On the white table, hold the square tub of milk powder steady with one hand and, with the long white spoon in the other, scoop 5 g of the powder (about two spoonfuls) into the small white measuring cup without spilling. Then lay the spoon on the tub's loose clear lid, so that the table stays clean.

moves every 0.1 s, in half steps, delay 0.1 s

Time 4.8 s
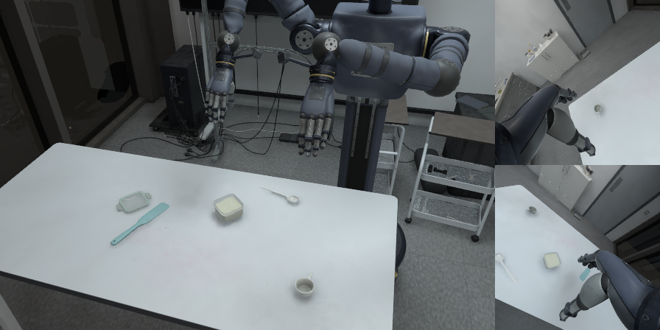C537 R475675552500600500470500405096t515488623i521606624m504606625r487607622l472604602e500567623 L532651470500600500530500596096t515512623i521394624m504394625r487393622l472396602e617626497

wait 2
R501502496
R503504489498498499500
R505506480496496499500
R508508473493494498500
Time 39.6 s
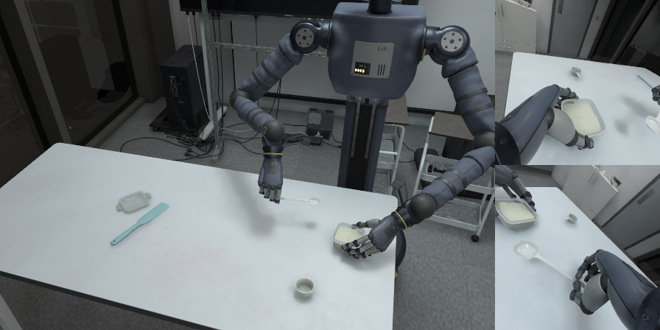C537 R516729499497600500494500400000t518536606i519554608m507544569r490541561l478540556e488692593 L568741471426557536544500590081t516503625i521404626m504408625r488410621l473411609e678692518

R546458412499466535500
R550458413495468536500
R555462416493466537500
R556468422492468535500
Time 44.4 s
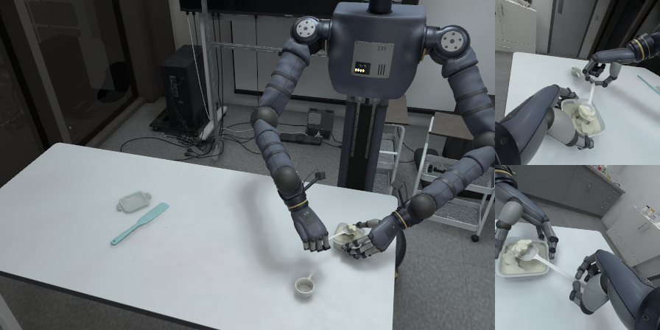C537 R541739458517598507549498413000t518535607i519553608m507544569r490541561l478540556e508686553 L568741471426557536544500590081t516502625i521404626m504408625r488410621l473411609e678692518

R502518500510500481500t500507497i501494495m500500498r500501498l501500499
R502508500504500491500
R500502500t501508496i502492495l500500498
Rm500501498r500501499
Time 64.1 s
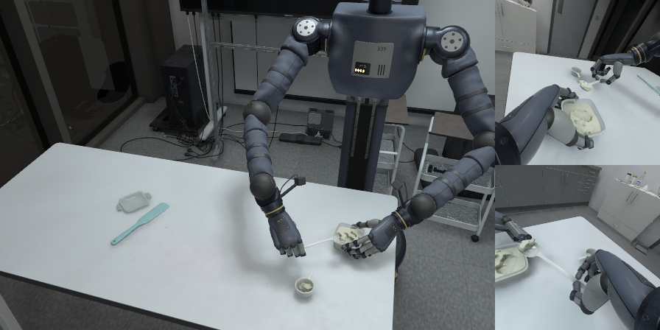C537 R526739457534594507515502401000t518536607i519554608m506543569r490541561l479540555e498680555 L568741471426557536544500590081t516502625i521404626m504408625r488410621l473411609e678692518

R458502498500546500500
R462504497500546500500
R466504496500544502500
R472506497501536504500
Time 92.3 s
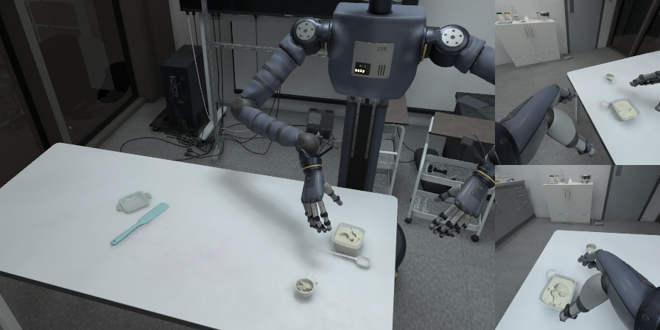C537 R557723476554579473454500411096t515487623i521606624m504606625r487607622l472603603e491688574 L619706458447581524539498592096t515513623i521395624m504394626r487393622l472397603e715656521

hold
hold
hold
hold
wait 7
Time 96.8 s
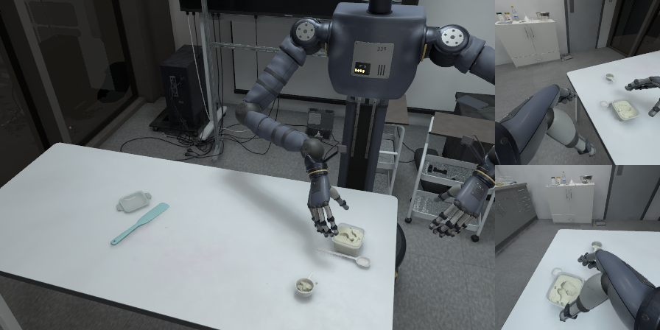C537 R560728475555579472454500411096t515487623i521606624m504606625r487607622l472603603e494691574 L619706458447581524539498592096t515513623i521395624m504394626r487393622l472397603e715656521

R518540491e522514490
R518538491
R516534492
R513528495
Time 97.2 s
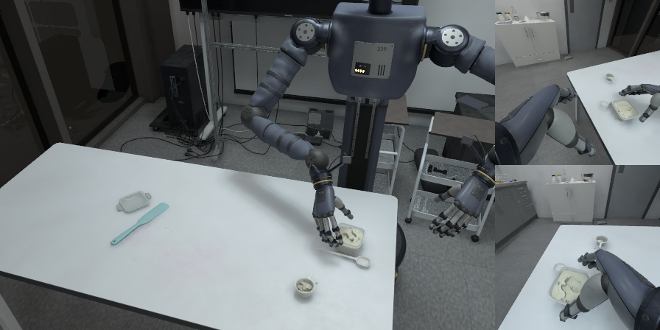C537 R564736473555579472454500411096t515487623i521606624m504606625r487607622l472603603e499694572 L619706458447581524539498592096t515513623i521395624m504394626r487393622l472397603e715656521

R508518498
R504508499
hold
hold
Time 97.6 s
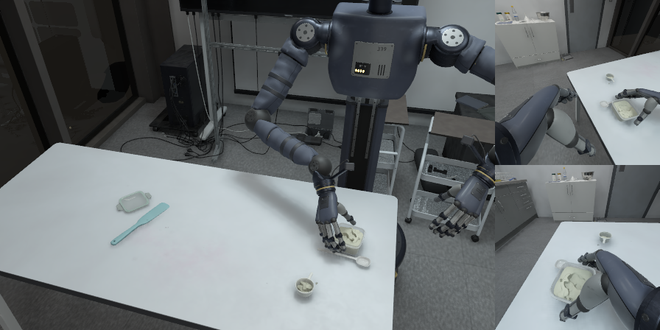C537 R565739472555579472454500411096t515487623i521606624m504606625r487607622l472603603e501695572 L619706458447581524539498592096t515513623i521395624m504394626r487393622l472397603e715656521

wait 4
Rt500510502i500490502m500495500r500495500l500496502
hold
Rt500509501i500492501m500495500r500496500l500495502
Rt500505500i500496500m500495500r500496500l500495502
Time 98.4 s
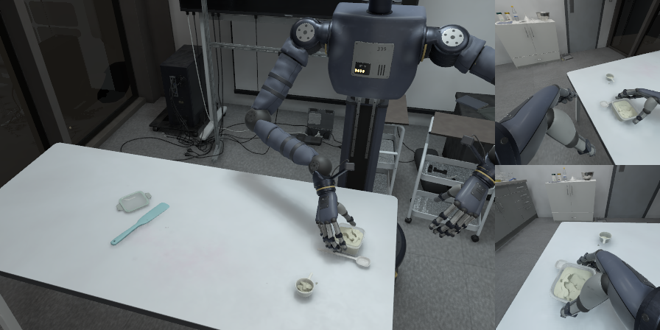C537 R565739472555579472454500411088t515496624i521597626m504601625r487602622l473596606e501695572 L619706458447581524539498592096t515513623i521395624m504394626r487393622l472397603e715656521

Rt500499500i500501500m500495500r500496500l500495502
Ri500502500m500495500r500496500l500494502
Rm500495500r500496500l499495501
Rm500495500r500496500l499497500
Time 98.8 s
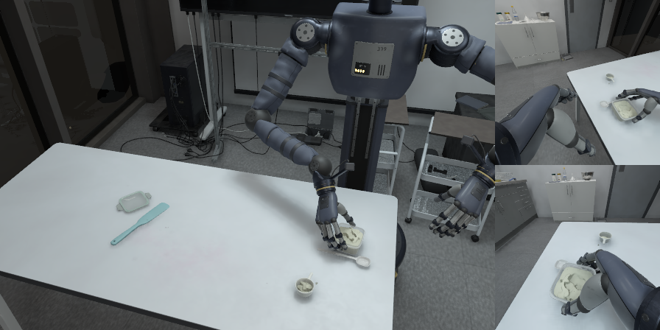C537 R565739472555579472454500411087t515495624i521598626m504596625r487597622l473587610e501695572 L619706458447581524539498592096t515513623i521395624m504394626r487393622l472397603e715656521

Rm500495500r500496500l499501499
Rm500495500r500496500l499503498
Rt500503500i500499500m500499500r500496500l499510497
Rt500508501i500497501
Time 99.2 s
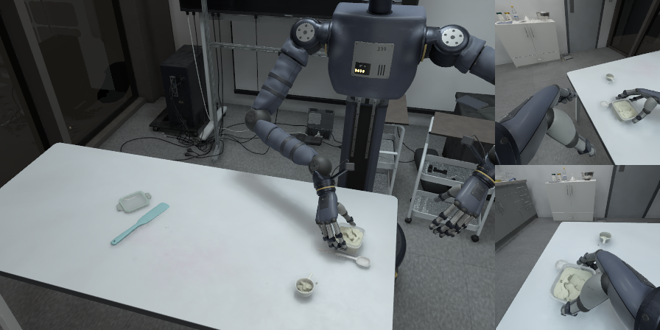C537 R565739472555579472454500411085t515495624i521598626m504591625r488592622l473584611e501695572 L619706458447581524539498592096t515513623i521395624m504394626r487393622l472397603e715656521

Rt500513502i500494501m500499500r500499500
Rm500497500
Ri500495501m500495500r500498500l500502499
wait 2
Rt500510501m500495500
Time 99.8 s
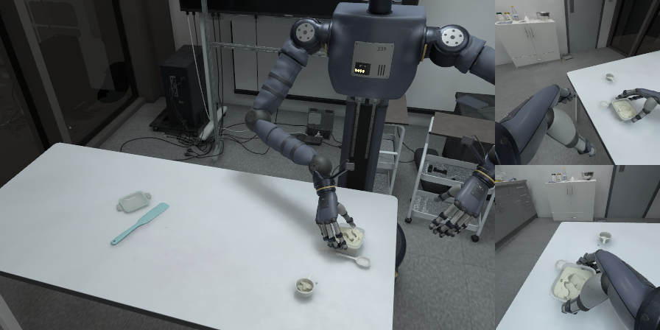C537 R565739472555579472454500411082t515498625i521596626m504593625r487591622l473589609e501695572 L619706458447581524539498592096t515513623i521395624m504394626r487393622l472397603e715656521

Rl499503499
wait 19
Rt499510501
hold
hold
hold
hold
hold
hold
hold
hold
hold
hold
hold
hold
R498494500
R497486503
R493474504
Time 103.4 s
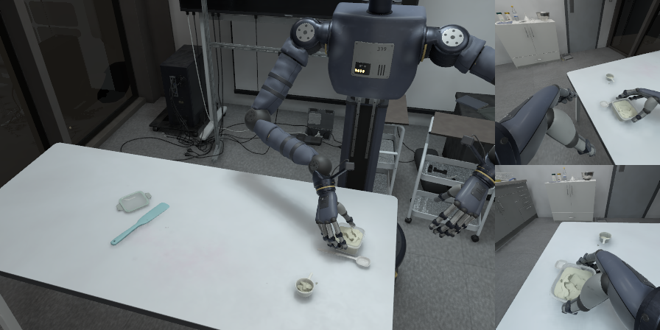C537 R565738473555579472454500411082t515498625i521596626m504593625r487591622l473590609e500695572 L619706458447581524539498592096t515513623i521395624m504394626r487393622l472397603e715656521

R485468506500502500500
R467470515500504500500
R446478524500508500500e462482528
R427486531500512500500e456482544
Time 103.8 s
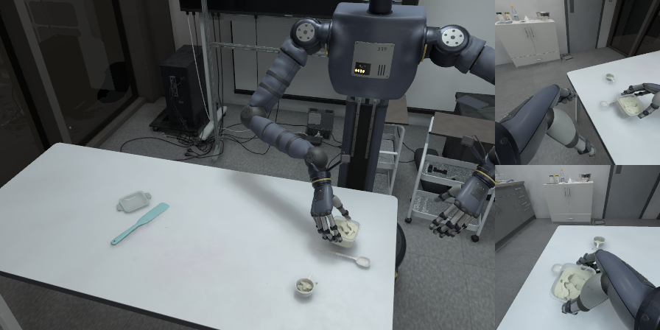C537 R558732475554579470451500413082t515498625i521596626m504592625r487591622l473590609e495692576 L619706458447581524539498592096t515513623i521395624m504394626r487393622l472397603e715656521

R414494536500514500500e454482555
R407500540500516500500e454478561
R408500542500516500500e456474563
R408498542500516500500e458472562
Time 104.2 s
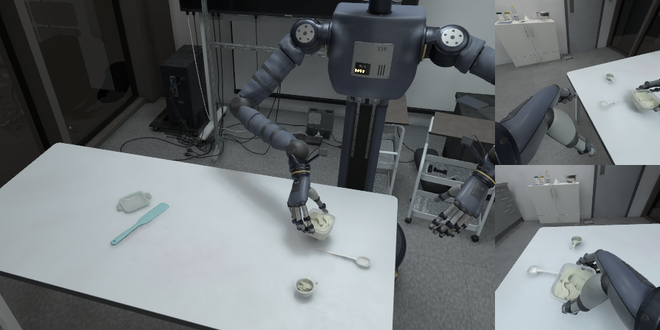C537 R539732484550579464442500419082t515498625i521596626m504592625r487591622l473590609e485688588 L619706458447581524539498592096t515513623i521395624m504394626r487393622l472397603e715656521

R408500542500516500500e462468561
R405500541500518500500e466466560
R405500541500518500500e469462557
R408500542500516500500e471460555
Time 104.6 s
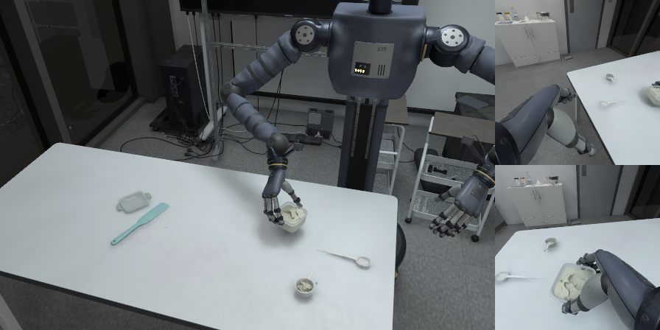C537 R518732492545579458431500427082t515498625i521596626m504592625r487591622l473590609e477680601 L619706458447581524539498592096t515513623i521395624m504394626r487393622l472397603e715656521

R407500540500516500500e472458553
R405500541500516500500e476456550
R405500541500516500500e478454545
R408500542500516500500
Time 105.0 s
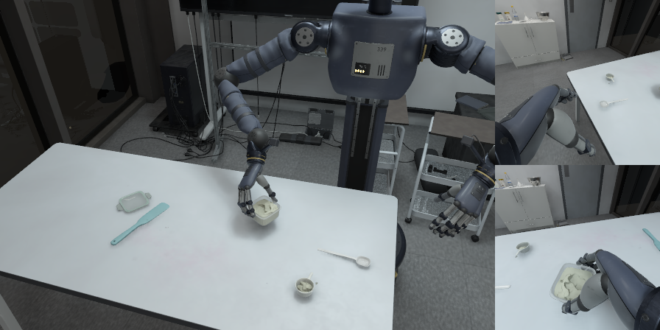C537 R498732501540579453423500436082t515498625i521596626m504592625r487591622l473590609e472671612 L619706458447581524539498592096t515513623i521395624m504394626r487393622l472397603e715656521

R409500540500516500500t501509501i499496500r500498500
R414502536500516500500
R424506534500514500500
R444514525500510500500
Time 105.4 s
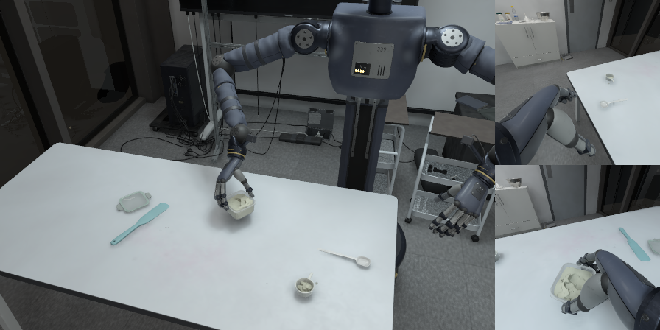C537 R479732509534579448417500445082t515498625i520596626m504592625r487590622l473590609e469663619 L619706458447581524539498592096t515513623i521395624m504394626r487393622l472397603e715656521

R463522516500506500500
R480526509t500511501i500495501m500496500
R491526504
R497522503
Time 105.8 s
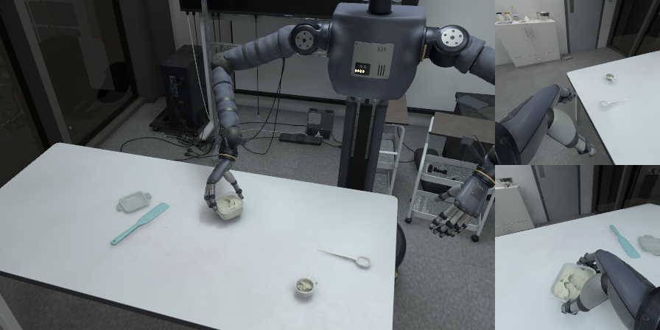C537 R474738511533579448415500447081t515498625i520596626m504592625r487590622l473590609e470664620 L619706458447581524539498592096t515513623i521395624m504394626r487393622l472397603e715656521

R498514500
hold
hold
hold
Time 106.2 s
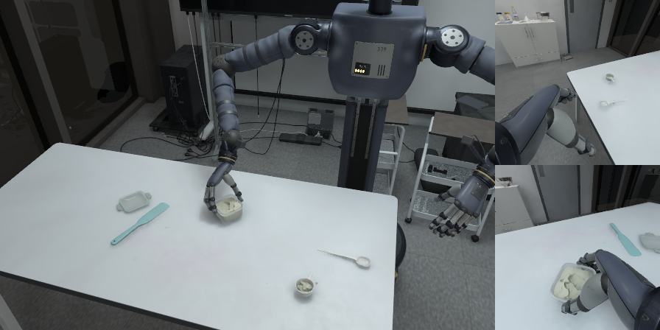C537 R473739511533579447415500447081t515498625i521596626m504592625r487590622l473590609e471666620 L619706458447581524539498592096t515513623i521395624m504394626r487393622l472397603e715656521

hold
R500502502
hold
hold
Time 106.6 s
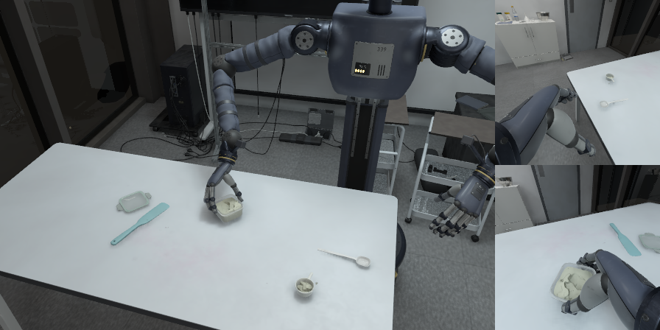C537 R473739511533579447415500447081t516498625i521596626m504592625r487590622l473590609e471666620 L619706458447581524539498592096t515513623i521395624m504394626r487393622l472397603e715656521

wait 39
Rt500505501i500497501m500498500r500499500l500501500
Rt500499500i500499500m500499500r500499500l500501500
Rt500498500i500501500m500501500r500502500
Rt500498500i500503500m500503500r500503500l500502499
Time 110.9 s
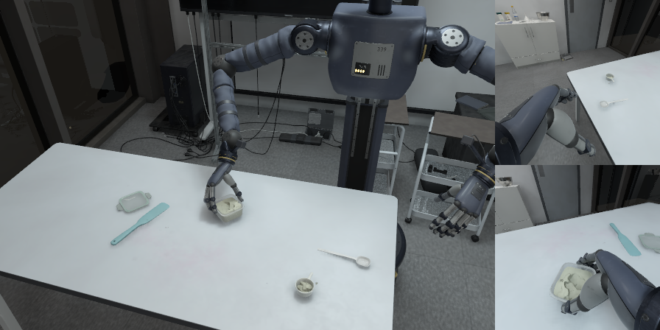C537 R473740511533579448415500447084t516496625i521597626m504593625r487591622l473591609e471666620 L619706458447581524539498592096t515513623i521395624m504394626r487393622l472397603e715656521

Rt500497500i500501501m500505500r500505500l500504498
Rt500494499i500506499m500512500r500512500l499511495
Rt500494499r500513500l500510496
Rt499496499i500505499m500507500
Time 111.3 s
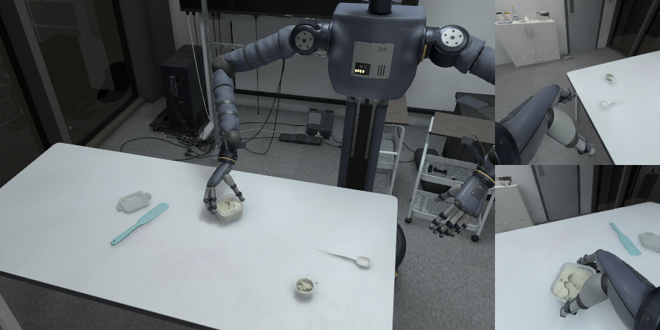C537 R473740511533579448415500447096t516490624i521603625m504604626r487603622l473597606e471666620 L619706458447581524539498592096t515513623i521395624m504394626r487393622l472397603e715656521

Ri500503499l499507496
Rt499499500l499505497
Rt500499500
hold
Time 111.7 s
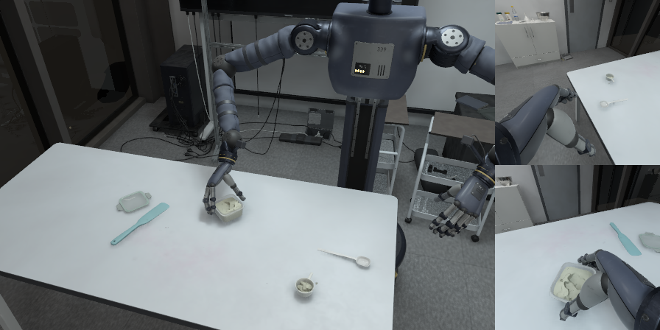C537 R473740511533579448415500447096t515488623i521606624m504606626r487606622l472604602e471666620 L619706458447581524539498592096t515513623i521395624m504394626r487393622l472397603e715656521

Rl500501500
hold
hold
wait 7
R499490502
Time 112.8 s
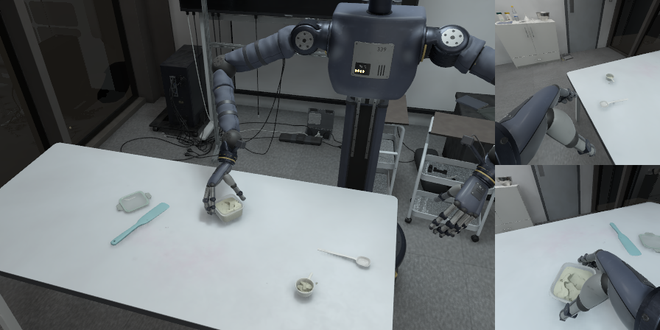C537 R473740511533579448415500447096t515488623i521606624m504606626r487606622l472605602e471666620 L619706458447581524539498592096t515513623i521395624m504394626r487393622l472397603e715656521

R496478507
R491462513
R490448517
R492440517
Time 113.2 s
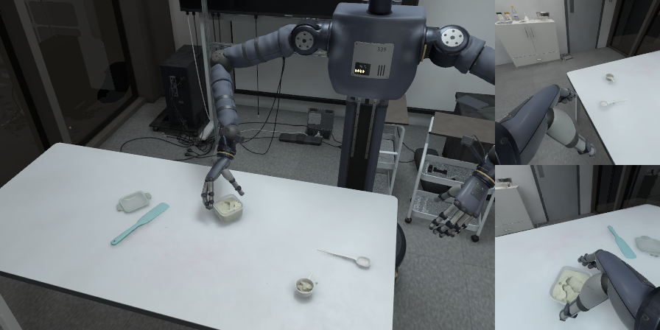C537 R472732513533579448415500447096t515488623i521606624m504606626r487606622l472605602e468658623 L619706458447581524539498592096t515513623i521395624m504394626r487393622l472397603e715656521

R493442512
R494454508
R497470505
R500484502
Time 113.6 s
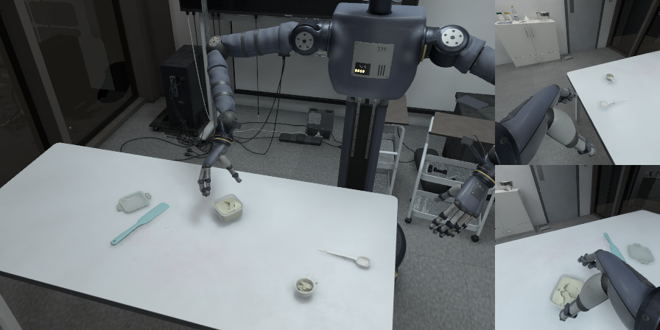C537 R471722516533579448415500447096t515488623i521606624m504606626r487606622l472605602e466648624 L619706458447581524539498592096t515513623i521395624m504394626r487393622l472397603e715656521

hold
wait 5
Rm500499500
Ri498500500m500483499r500492501l500498501
Ri496500500m500455486r500462496l502481507
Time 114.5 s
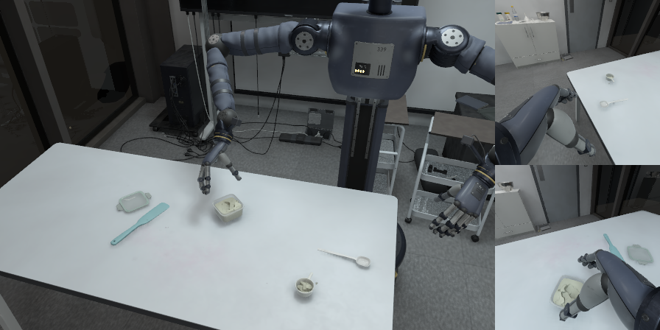C537 R471721516533579448415500447096t515488623i521606624m504605626r487606622l472604602e466647624 L619706458447581524539498592096t515513623i521395624m504394626r487393622l472397603e715656521

Ri495500500m502444462r502438470l505449499
Rm502460455r503447450l507438472
Ri498500500m502483469r502474452l505459454
Rl502486462
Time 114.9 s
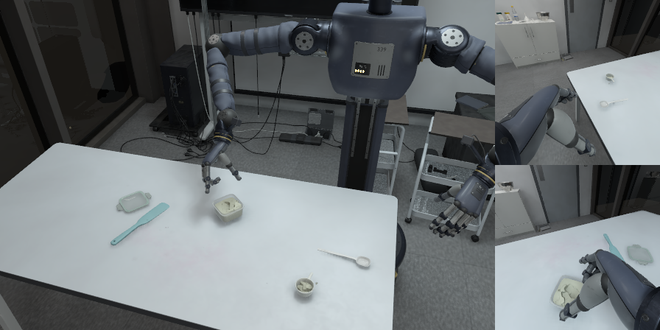C537 R471721516533579448415500447072t515488623i516604624m506546585r490541583l478543590e466647624 L619706458447581524539498592096t515513623i521395624m504394626r487393622l472397603e715656521

Rm500498493r500500491l500500484
Rm500500495r500501497l501500497
Rl501500498
hold
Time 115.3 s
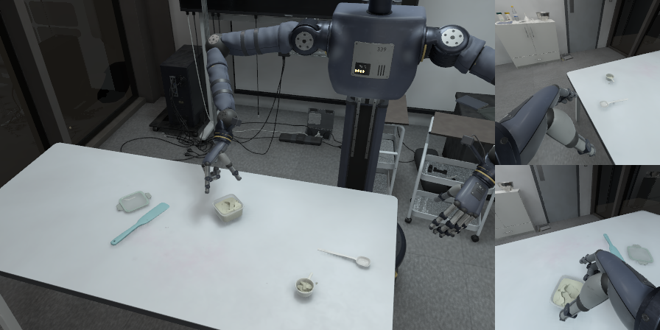C537 R471721516533579448415500447072t515488623i515606624m506544575r490540566l479539562e466647624 L619706458447581524539498592096t515513623i521395624m504394626r487393622l472397603e715656521

Rl500500498
Rl500500498
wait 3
R514500490503498503500t500513502i500492502
R533502477506494507500t500516501i500489502e502528483
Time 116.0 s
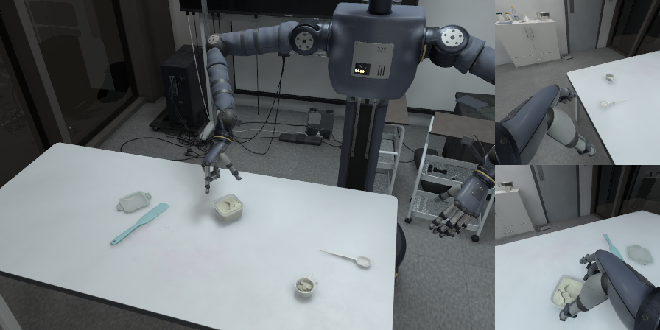C537 R472721515532579448416500446068t515491624i515604624m506544575r490541566l479539560e466648624 L619706458447581524539498592096t515513623i521395624m504394626r487393622l472397603e715656521

R560502460509488510500t500514498i500488501
R581502444512484514500t500509493i500488494 L500500500
R597504434515482517500t500510486i499489490
R602504431517482518500t501510485i501488483
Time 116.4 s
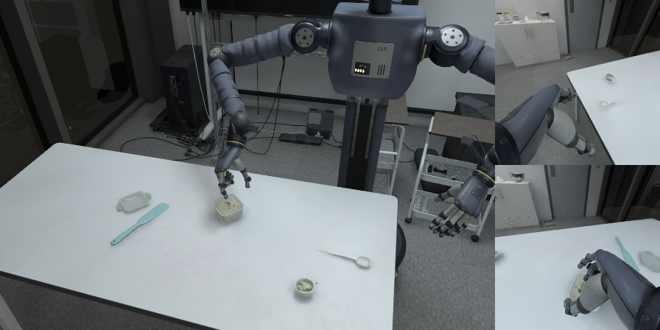C537 R487723504529586459422497438041t515509618i515585620m506544575r490541566l479539560e469663614 L619706459447581524539498592096t515513623i521395624m504394626r487393622l472397603e715656521

R604504430517480518500t501512489i501490488e529578404
R604504430517480516500t501512495i501490493e535566396
R604502430515480517500t501510498i501490498e544556390
R604504432515480519500t500501499i501497499m500500499r500500499l500500499e551548386
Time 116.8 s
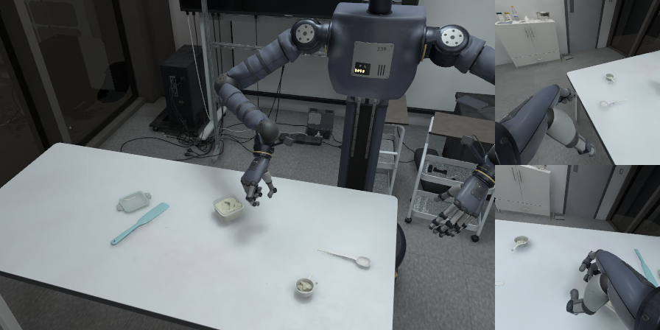C537 R510724490523594473432496426020t517523607i517572608m506544575r490541566l479539560e476678592 L619706458447581524539498592096t515513623i521395624m504394626r487393622l472397603e715655521

R602506433515480519500i501497500m500499500r501500500e559538384
R600508431515482519500t500499500i500498500e568526386
R597520434515482519500t500501500l501500500e574518394
R592538439517480516500t500501500e577514404
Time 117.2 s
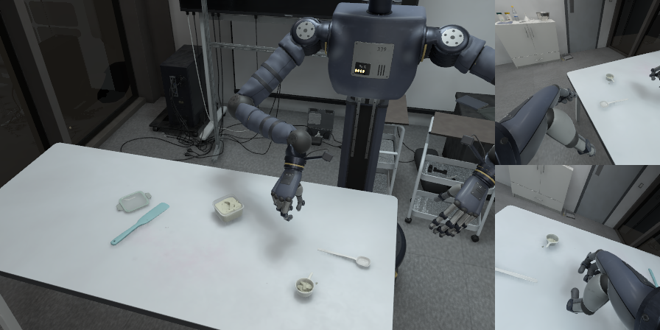C537 R531726476512598487444496417018t517523607i517568608m506543574r491540566l479539559e491684568 L619706458447581524539498592096t515513623i521395624m504394626r487393622l472397603e715655521

R583554446515482517500t500503499i500497499m500501499r499500499e579514420
R573560453512484515500t500503500i500499500m500501500r499500500e576510433
R553550466509488512500t500502500i500498500
R534534479506492507500i500501500
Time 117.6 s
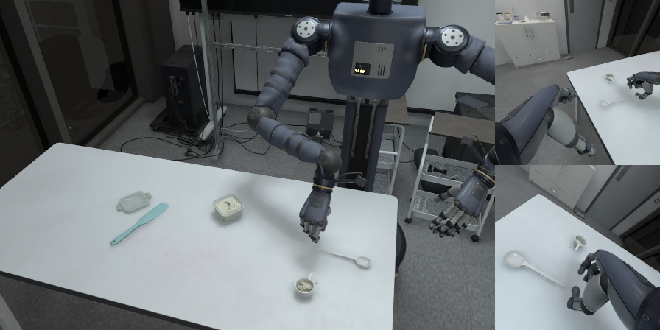C537 R546738466502600499455500411015t517526606i517567608m506544574r490540566l479539559e506686553 L619706458447581524539498592096t515513623i521395624m504394626r487393622l472397603e715656521

R514516490503496503500
R503506497
hold
hold
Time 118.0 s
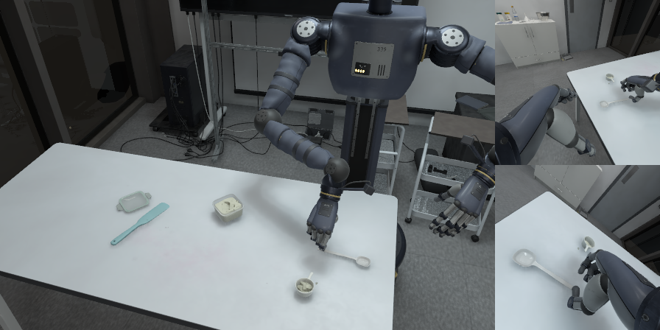C537 R548740465500600500457500410015t517526606i517568607m506544574r490540566l479539559e509686552 L619706458447581524539498592096t515513623i521395624m504394626r487393622l472397603e715656521

hold
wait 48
R499508502
R497520503
R497532503500498500500
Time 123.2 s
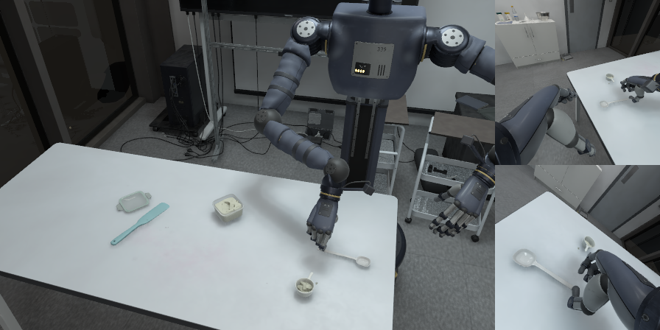C537 R548742465500600500457500410015t517526606i517568607m506544574r490540566l479539559e509687552 L619706458447581524539498592096t515513623i521395624m504394626r487393622l472397603e715656521

R497536505
R499534504
R499528502
R500518500
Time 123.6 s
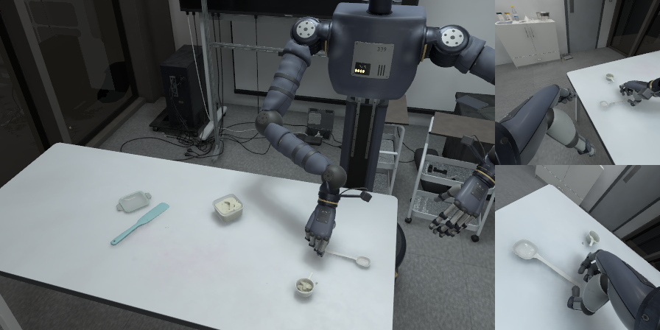C537 R547749466500600500458500409015t517526606i517568607m506544574r490540566l479539559e511689554 L619706458447581524539498592096t515513623i521395624m504394626r487393622l472397603e715656521

R500510500
R500504500
hold
hold
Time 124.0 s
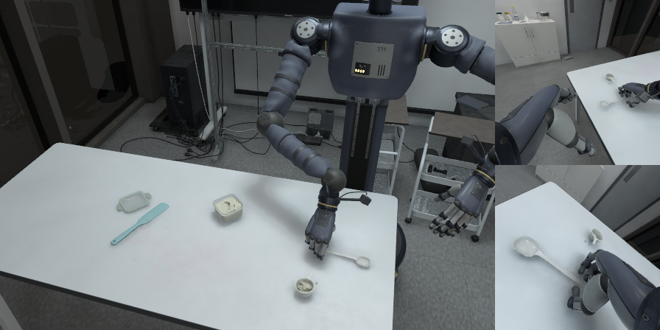C537 R547751466500600500458500409015t517526606i517568607m506544574r490540566l479539559e511689554 L619706458447581524539498592096t515513623i521395624m504394626r487393622l472397603e715656521

hold
hold
R499502502i499501501
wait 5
Ri499501501
hold
Rt501505500i501496501
hold
Ri501495500
Rt500502500i500495500
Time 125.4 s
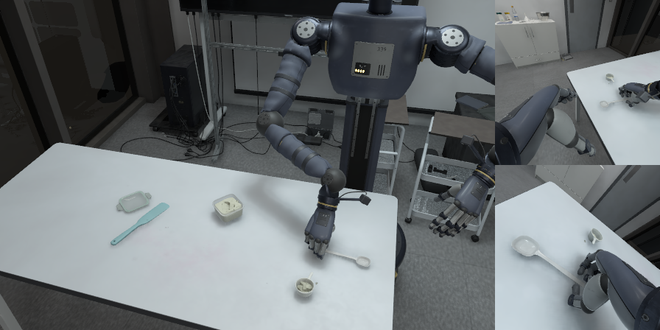C537 R547751466500600500457500409009t518530606i518564608m506544574r490540566l479539559e511689554 L619706458447581524539498592096t515513623i521395624m504394626r487393622l472397603e715656521

Ri500495500
Rt500501500
Rt500503500i500496500
Rt500504500i500496501
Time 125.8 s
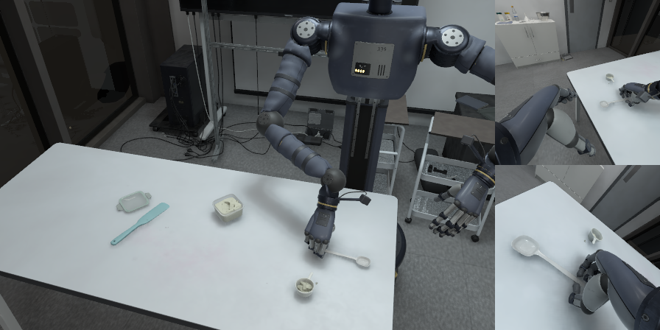C537 R547751466500600500457500409005t517532606i518559607m506544574r490540566l479539559e511690554 L619706458447581524539498592096t515513623i521395624m504394626r487393622l472397603e715656521

Rt500504500i500496501
Rt500503500i500496501
Rt500503500i501495500
Ri501495500
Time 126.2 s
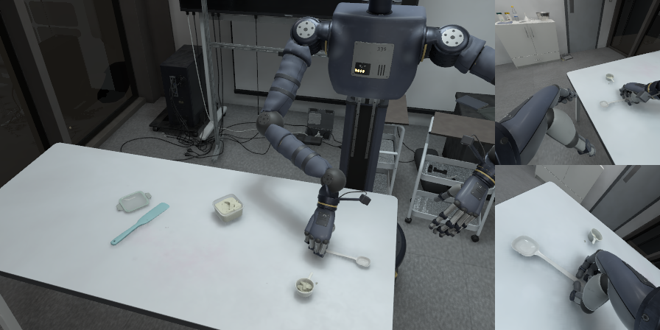C537 R547750466500600500457500410000t517536607i519555608m506544574r490540566l479539559e511689554 L619706459447581524539498592096t515513623i521395624m504394626r487393622l472397603e715656521

Rt500499499i500499499
Rt500502497i500497497m500500498r500500498l500501499
Rm500500497r500500497l500500498
Rt501504499i501496499m500500497l500500497
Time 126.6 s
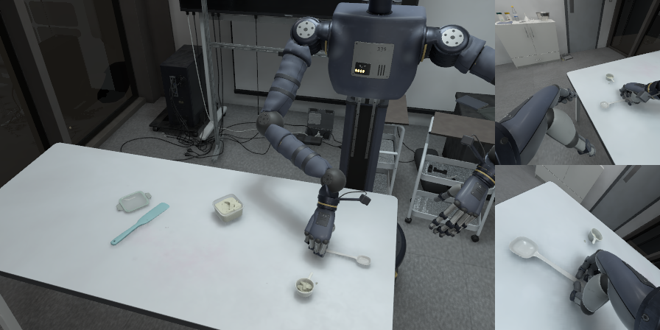C537 R547751466500600500457500410000t517535605i519555607m506544573r490540564l479539558e511690554 L619706458447581524539498592096t515513623i521395624m504394626r487393622l472397603e715656521

Rm500500497r500500497l500500497
Rm500500497r500500497
Rm500500497l501501498
hold
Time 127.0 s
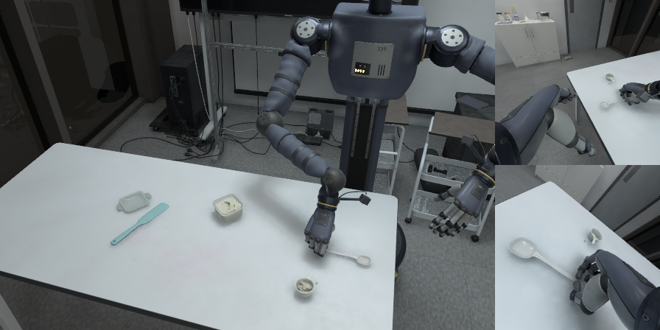C537 R547750466500600500457500410000t518536606i519554608m506544568r490540561l479540555e511689554 L619706459447581524539498592096t515513623i521395624m504394626r487393622l472397603e715656521

Rr500501499l500501499
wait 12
R500500500
R500496500
R498486500i500496498r500500501l501500501
R495474503t500504498m500500501
